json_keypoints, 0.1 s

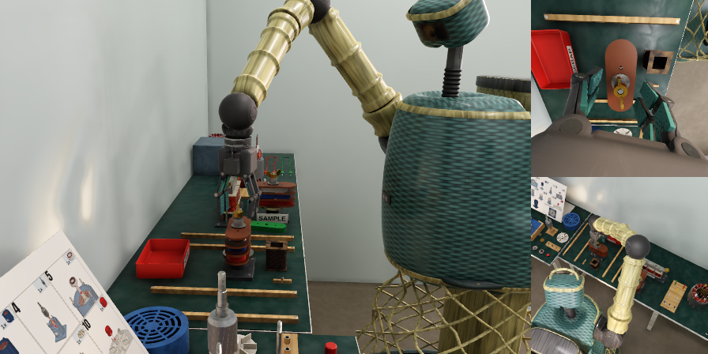R 621 117 167, 0 1 -100, -91 40 0, 64. Base. Camera 675 1159 534, -11 -96 -27, -99 11 2
{"arm": {"points": [620.4, 116.4, 286.8, 658.9, 100.4, 166.8, 582.4, 134.2, 166.8]}, "base": [0.0, 0.0, 0.000]}

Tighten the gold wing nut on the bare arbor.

{"arm": {"points": [618.8, 118.2, 287.4, 657.6, 102.1, 167.5, 581.0, 135.6, 167.4]}, "base": [0.0, 0.0, 0.001]}
